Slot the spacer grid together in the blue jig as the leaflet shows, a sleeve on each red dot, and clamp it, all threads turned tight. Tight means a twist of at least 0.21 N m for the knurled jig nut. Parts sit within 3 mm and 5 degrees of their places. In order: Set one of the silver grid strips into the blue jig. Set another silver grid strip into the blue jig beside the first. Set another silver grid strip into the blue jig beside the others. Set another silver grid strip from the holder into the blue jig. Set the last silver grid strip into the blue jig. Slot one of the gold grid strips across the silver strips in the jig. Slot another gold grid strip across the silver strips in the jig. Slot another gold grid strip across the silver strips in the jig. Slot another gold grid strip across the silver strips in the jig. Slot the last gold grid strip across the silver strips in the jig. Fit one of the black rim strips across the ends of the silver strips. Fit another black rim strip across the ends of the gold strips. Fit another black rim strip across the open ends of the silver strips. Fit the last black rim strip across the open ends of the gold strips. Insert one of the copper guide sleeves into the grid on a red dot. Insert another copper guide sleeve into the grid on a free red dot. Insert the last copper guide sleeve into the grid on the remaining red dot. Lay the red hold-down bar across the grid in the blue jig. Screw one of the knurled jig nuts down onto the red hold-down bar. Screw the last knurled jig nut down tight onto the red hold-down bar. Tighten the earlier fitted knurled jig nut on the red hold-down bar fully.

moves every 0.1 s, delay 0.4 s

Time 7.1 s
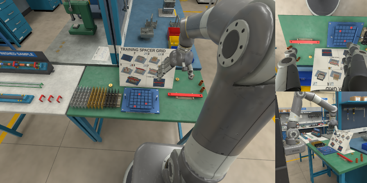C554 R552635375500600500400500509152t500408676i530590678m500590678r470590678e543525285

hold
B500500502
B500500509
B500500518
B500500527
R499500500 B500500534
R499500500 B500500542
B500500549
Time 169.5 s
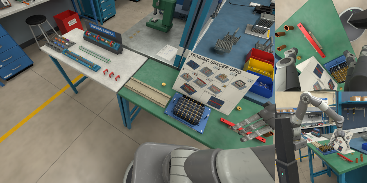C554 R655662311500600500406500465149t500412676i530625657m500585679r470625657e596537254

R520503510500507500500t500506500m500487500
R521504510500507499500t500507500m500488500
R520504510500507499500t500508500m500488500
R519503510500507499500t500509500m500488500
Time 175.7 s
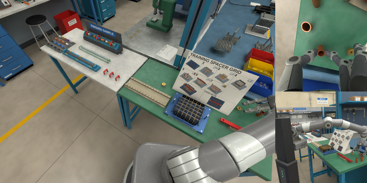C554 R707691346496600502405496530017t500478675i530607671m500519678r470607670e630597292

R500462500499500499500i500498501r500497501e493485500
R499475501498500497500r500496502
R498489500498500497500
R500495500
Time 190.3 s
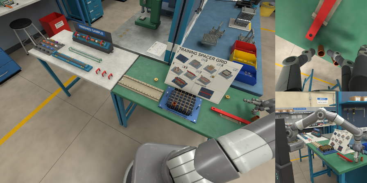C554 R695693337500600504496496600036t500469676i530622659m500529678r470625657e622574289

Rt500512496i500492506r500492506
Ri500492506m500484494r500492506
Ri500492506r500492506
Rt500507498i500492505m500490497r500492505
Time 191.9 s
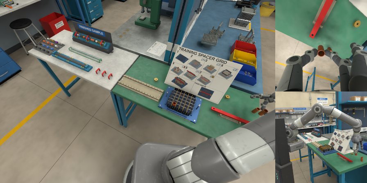C554 R690670338500600505505495600018t500478676i530600674m500520678r470598675e614560287

R449500513499526501500t500511496
R450499513499525501500
R450499514499525500500
R450500516500525499500
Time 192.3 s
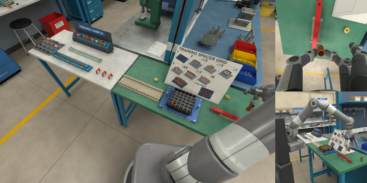C554 R669667343501600503541497591017t500478675i530597675m500519678r470597675e600548291

R450500518500525498500
R451499519499526498500e472492508
R452499520498526498500
R452500522498525497500
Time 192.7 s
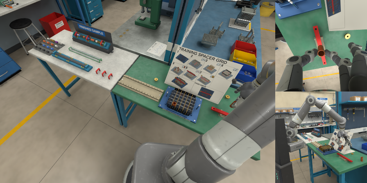C554 R646667349502600501573498568017t500478675i530595676m500519678r470595676e585540295

R452500523498525496500
R452500524497525495500
R453500525497525496500
R454500525496525496500
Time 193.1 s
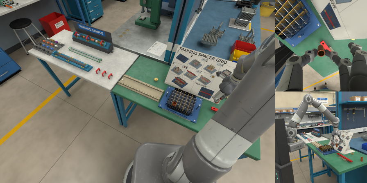C554 R624667357505600498594495535017t500478675i530595676m500519678r470595676e572535299

R454500525495526496500
R456504524496524496500
R460511522496521497500
R471517516497516499500
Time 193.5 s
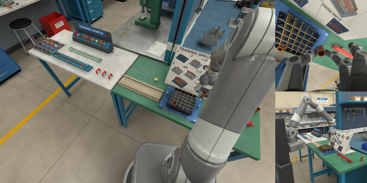C554 R603667368510599492599489497017t500478675i530595676m500519678r470595676e559536306

R485520509498508500500
R496516502500503500500
R500508500t500509497m500486495
R500502500t500511497m500484494
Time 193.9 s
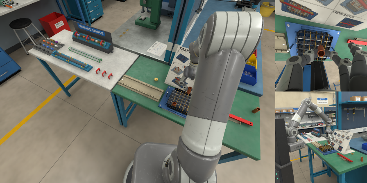C554 R583669378511597481591482462017t500478675i530595676m500519678r470595676e549542318

Rt500507498m500489496
Rt500505499m500493498
Ri500501500r500501500
Ri500502499r500502499
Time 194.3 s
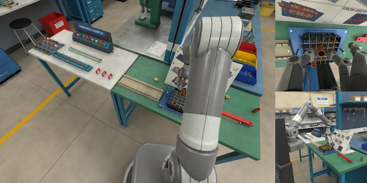C554 R579676380510597478587481455017t500478675i530595676m500519678r470595676e547546323

Rm500492497
hold
R500501499
R499503498
R498504498
R498505499
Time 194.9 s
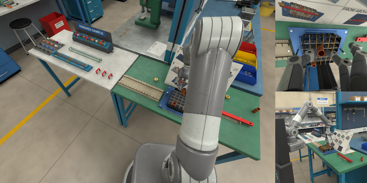C554 R579676380510597479587481455018t500478676i530596675m500520678r470596675e547546323

R499504500
R500503501
R500501501501500500500
R500500502502500500500
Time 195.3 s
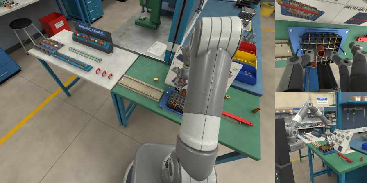C554 R579677380510597479587481455018t500478676i530597675m500520678r470597675e547546323

R500500501504500501500
R500500499506500502500
R501500496508500502500
R501501495509500502500
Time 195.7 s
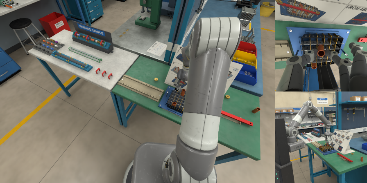C554 R579678380510597479587482455018t500478676i530597675m500520678r470597675e547547323

R501502496508501503500
R502502497507501503500t500506498i500501500
R502503497506500502500
R500504497r500501500
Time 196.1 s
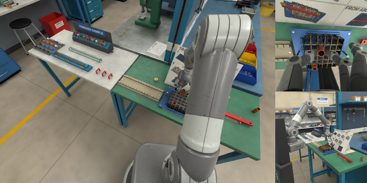C554 R579679380507599489588488454018t500478676i530597675m500520678r470597675e548544320

R500504498
R500505500
R500505500
R500504500
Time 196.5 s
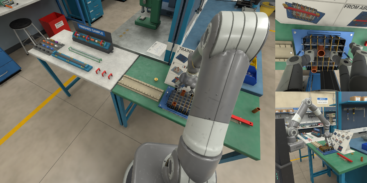C554 R579680378504600499588496452018t500478676i530598675m500520678r470597675e551540315

R500503500
hold
hold
hold
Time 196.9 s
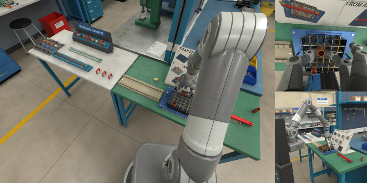C554 R579682378504600499588496452018t500478676i530598675m500520678r470598675e552541316

Rt500503499m500496499
Rt500501500m500499500
Rt500499500m500501500
Rt500497500m500502500
Rt500496500m500503500
Rt500493500i500506497m500507500r500506497
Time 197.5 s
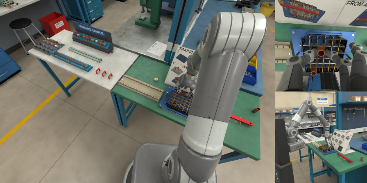C554 R579683378504600499588496452019t500478676i530598675m500520678r470598675e552541316

Rt500492500i500516491m500508500r500516490
Ri500518489r500516490
Ri500516489r500516489
Ri500512491r500513491
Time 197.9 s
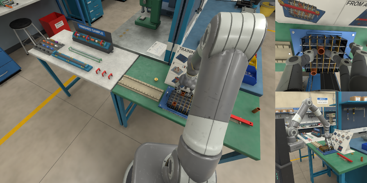C554 R579683378504600499588496452023t500475676i530598675m500522679r470598675e552541316

Ri500509493r500510492
hold
Ri500503498
hold
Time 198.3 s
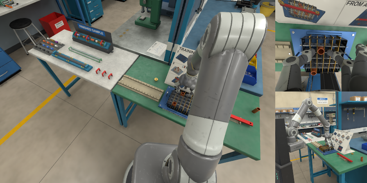C554 R579683378504600499588496452038t500468676i530615665m500530679r470614665e552541316

Rr500501499
hold
hold
R500487500
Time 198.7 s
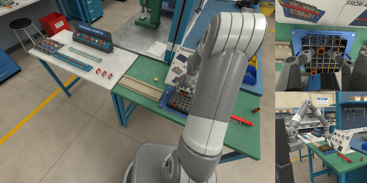C554 R579683378504600499588496452039t500468676i530623658m500530679r470624658e552541316

R504474499500499500500
R519473493500493500500
R536480487500486501500e520491482
R550490483500482501500e529496485
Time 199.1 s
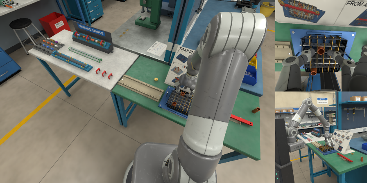C554 R579682378504600499588496452039t500468676i530624657m500530679r470624657e552541316

R558497480500479501500
R560500479500478502500
R560500479499478502500
R557500481499479501500
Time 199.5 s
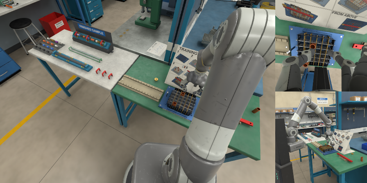C554 R590672374504600500594497466039t500468676i530624657m500530679r470624657e555537309

R553500483500480500500
R551500485500481500500
R551500487500481500500
R551501489500481500500
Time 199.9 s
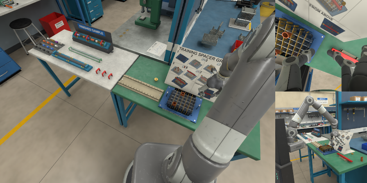C554 R617672365501600500600499499039t500468676i530624657m500530679r470625657e570538305

R551500490500482499500
R552499491500482499500
R552500492501481499500
R554501493501481499500e532522492
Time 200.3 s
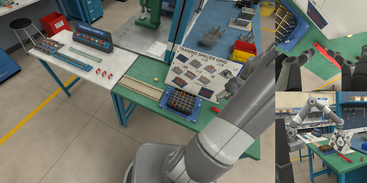C554 R640672359500600500596500529039t500468676i530624657m500530679r470625657e583542302

R556500494501480499500e533526493
R559500494501479498500e533530494
R561500494501479498500
R558502494501480499500
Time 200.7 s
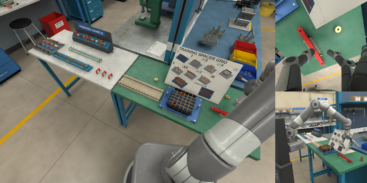C554 R663672355501600501583499555039t500468676i530624657m500530679r470625657e596550301

R551505495501482499500
R534510498501487498500
R517514499501493498500
R506510500501498499500
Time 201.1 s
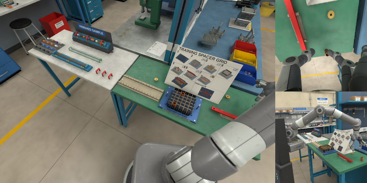C554 R690672353501600502561498579039t500468676i530624657m500530679r470625657e612565298

hold
hold
hold
hold
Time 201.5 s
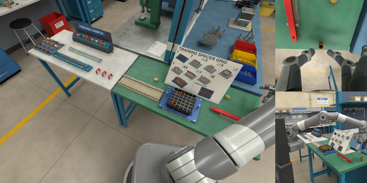C554 R703677351501600503547496588039t500468676i530624657m500530679r470625657e621580298

hold
R501512500
R502523500
R502528500
R501526500
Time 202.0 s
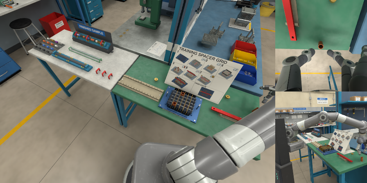C554 R703677351502600504548496588039t500468676i530624657m500530679r470625657e621581298

R500521499
R500514500
R500507500
R499502500
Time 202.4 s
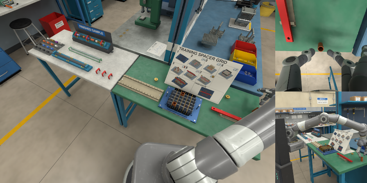C554 R703685351502600504548496588039t500468676i530624657m500530679r470625657e623586299

hold
hold
hold
Rt500509499m500490499
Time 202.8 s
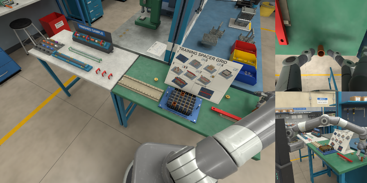C554 R704692351502600504548496588039t500468676i530624657m500530679r470625657e624589299

Rt500513499m500487499
Rt500503499m500497499
Rt500505499i500498502m500494498r500498502
R500500500t500508498i500493506m500488496r500494505
Rt500512496i500493506m500482494r500493506
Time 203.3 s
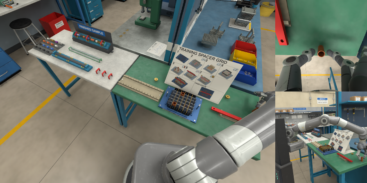C554 R704692351502600504548496588032t500471676i530624657m500526678r470625657e624589299

Ri500492506r500492506
Rt500510497i500492506r500492506
Rt500510497i500492506r500492506
Ri500492505r500492505
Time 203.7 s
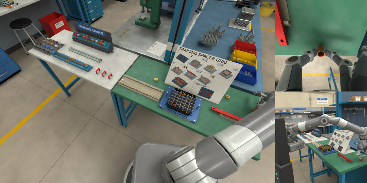C554 R704692351502600504548496588019t500477675i530621660m500519677r470621660e624589299

Ri500492505r500492505
Ri500492505r500492505
Ri500492505r500492505
R500493500i500492504r500492505
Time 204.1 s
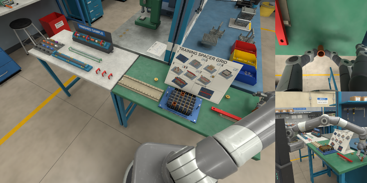C554 R704692351502600504548496588018t500478675i530612667m500519677r470612667e624589299

R500481500r500493504
R500467500
R499455500i500496501
R491453499
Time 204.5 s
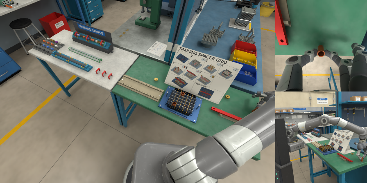C554 R703692351502600504548496588018t500478675i530602673m500519677r470602673e624589299

R477460498
R463473497
R453487496499500501500
R448496496498500501500e475461490
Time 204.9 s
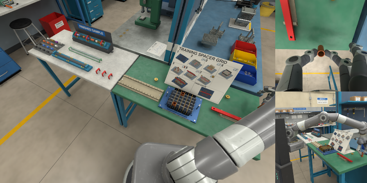C554 R703676351502600504548495588018t500478675i530596676m500519677r470597676e621582298

R448499496e475466491
R448500495499500501500
R447500495499500502500
R448499496
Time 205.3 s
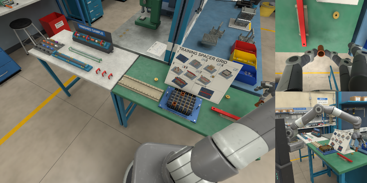C554 R686667350502600503548496588018t500478675i530594676m500519677r470597676e612562295

R448500497499500500500
R447500499
R447499501499500499500
R448500502500500498500
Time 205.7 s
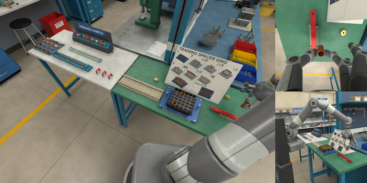C554 R663667348502600502548497588018t500478675i530594676m500519677r470597676e599547291

R447500503501500497500
R447499504502500497500
R448499506502499497500
R448500507501499496500
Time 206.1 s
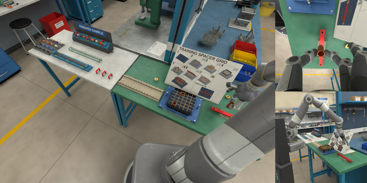C554 R639667347504600502548497588018t500478675i530594676m500519677r470597676e586537289

R448500507502500495500
R447500507502500495500
R447500507502500496500
R450504508502500496500
